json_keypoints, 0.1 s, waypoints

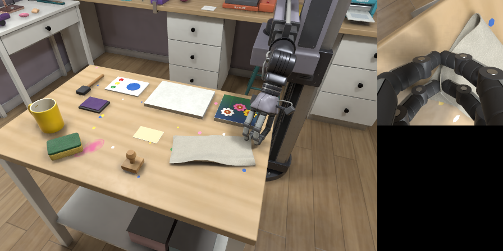R 59 701 785, 10 50 -86, 45 74 49, 0, tips 18 -5 148, 18 6 148, -18 9 148, -18 -7 148. Camera 72 1314 1340, 24 -71 -66, -94 -33 1
{"arm": {"points": [46.5, 640.3, 887.6, 54.3, 693.1, 779.7, 63.4, 708.0, 789.4], "thumb": [18.4, -5.0, 147.5], "index": [18.4, 6.2, 148.0], "middle": [-18.4, 8.8, 147.9], "ring": [-18.4, -6.7, 148.1]}}

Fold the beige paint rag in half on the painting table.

{"arm": {"points": [46.3, 639.6, 888.5, 54.4, 692.0, 780.4, 63.4, 706.9, 790.2], "thumb": [18.4, -9.4, 146.0], "index": [18.4, 9.2, 146.6], "middle": [-18.4, 10.0, 146.2], "ring": [-18.4, -9.3, 146.3]}}
